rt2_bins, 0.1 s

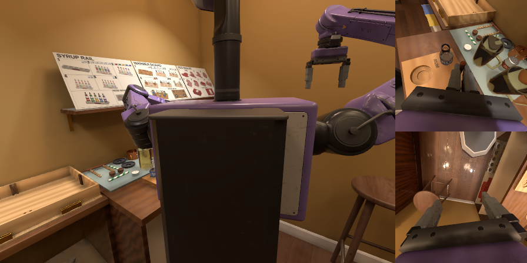R 378 -313 425, 0 0 -100, 0 100 0, 94. L 409 347 136, -48 64 -61, 80 60 0, 10. Base. Camera -384 -52 428, 93 28 -23, 28 -96 -4

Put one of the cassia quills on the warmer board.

0 128 128 128 128 128 128 0 128 128 126 128 128 128 255 128 128 128
